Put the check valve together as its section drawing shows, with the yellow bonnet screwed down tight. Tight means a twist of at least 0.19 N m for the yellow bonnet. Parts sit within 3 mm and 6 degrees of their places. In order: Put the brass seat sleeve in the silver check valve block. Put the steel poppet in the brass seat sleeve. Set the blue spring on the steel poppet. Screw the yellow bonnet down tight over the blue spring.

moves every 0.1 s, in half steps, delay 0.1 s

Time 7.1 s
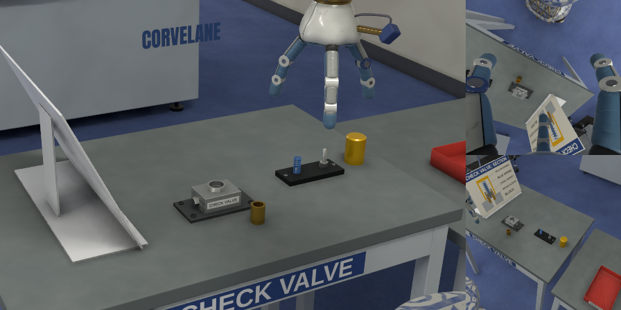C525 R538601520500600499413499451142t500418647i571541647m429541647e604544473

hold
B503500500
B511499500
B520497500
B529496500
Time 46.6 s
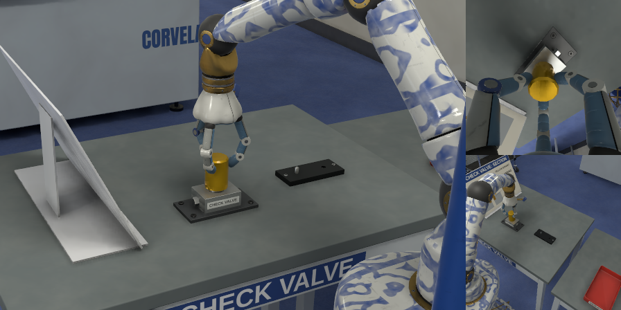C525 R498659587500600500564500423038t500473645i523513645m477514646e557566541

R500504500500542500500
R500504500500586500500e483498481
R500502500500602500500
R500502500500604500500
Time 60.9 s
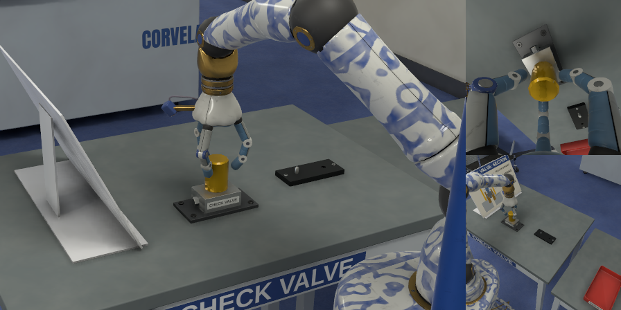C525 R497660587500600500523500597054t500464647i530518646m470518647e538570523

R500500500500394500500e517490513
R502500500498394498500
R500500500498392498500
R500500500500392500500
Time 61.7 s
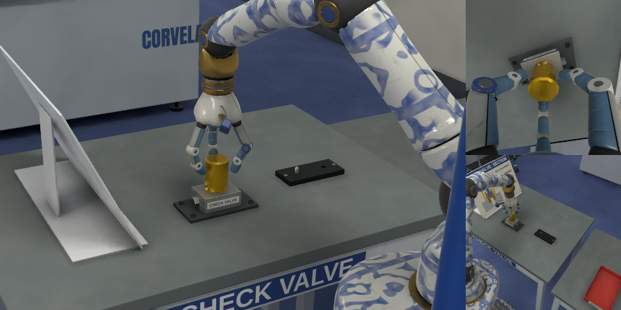C525 R497660587500600500401500513054t500464647i530518646m470518647e547567530

R500500500500392500500
R500500500500392498500
R500498500500394498500
R500498500500394500500
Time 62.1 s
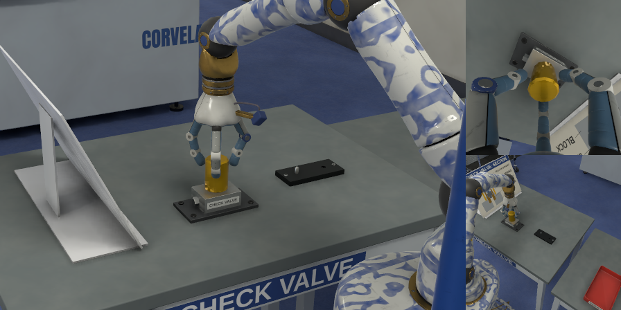C525 R497660587500600500424500435054t500464647i530518646m470518647e551566534

R500500500498392500500e513500515
R500500500498392498500
R500500500500394498500
R502500500500394500500
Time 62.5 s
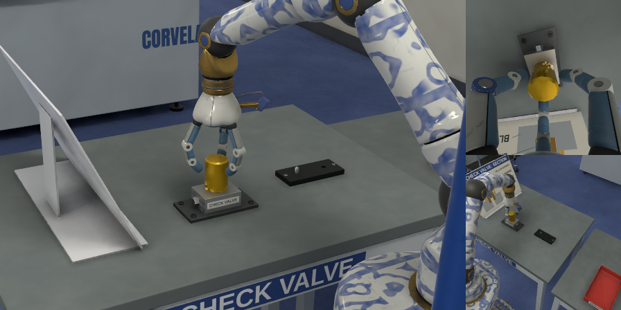C525 R497660587500600500497500400054t500464647i530518646m470518647e554566538

R502500500500392500500
R500500500500414500500t500506500i496498501m506497500
R500500500500454500500t500511500i491495501m510494500
R500498500500484500500t500511500i490494500m507496500
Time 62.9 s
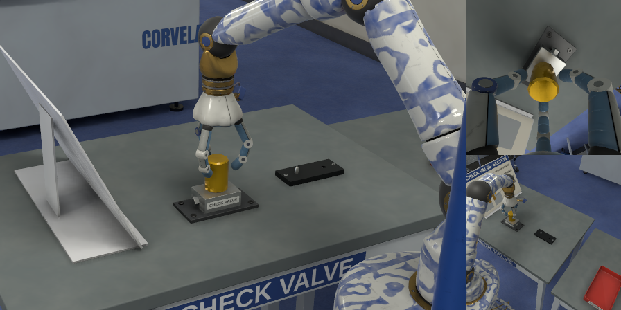C525 R497660587500600500562500421049t500467647i529517647m472516647e557566541

Rt500507498i491495497m509494497
Rt500514494i483490491m519489490
Rt500516492i480488489m522487488
R500498500500524500500i480488489m522487488
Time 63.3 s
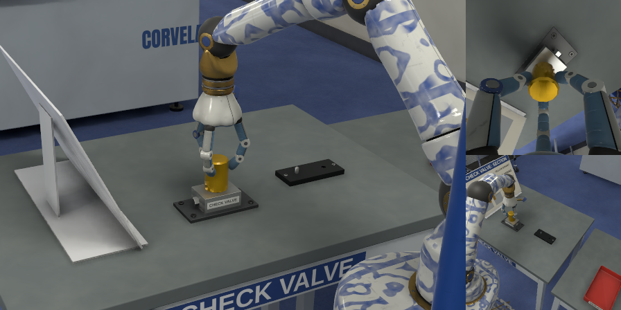C525 R497660587500600500565500424039t500473646i524514647m476514647e557566541

R500498500500564500500t500517493i479488489m523487488
R500498500500592500500t500517493i478488489e483498481
R500498500500602502500t500520491i475487486m525484485
R502498500502602502500t500522490i472485484m528483483
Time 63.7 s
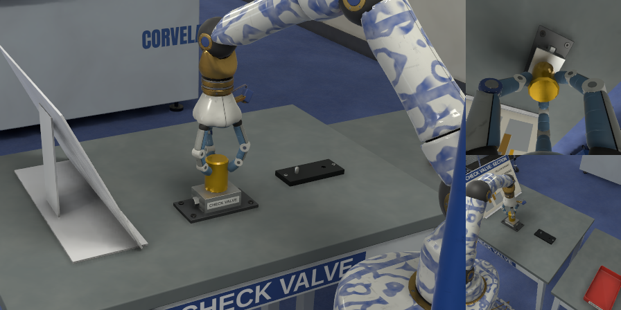C525 R497660587500600500518500402038t500473646i524513646m477514646e554566538

R502496500502602500500t500523489i471485483m528482482
R500496500500602500500
R500496500500602502500
R500496500500602502500
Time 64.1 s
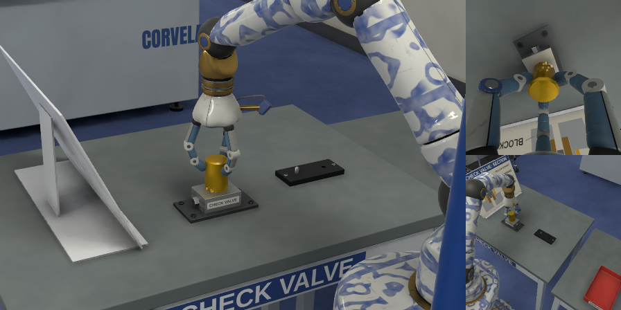C525 R497660587500600500442500418038t500473646i524513646m477514646e551566535

R500496500500602500500e481502479
R500496500502600500500
R500496498502600500500
R502496500500602502500
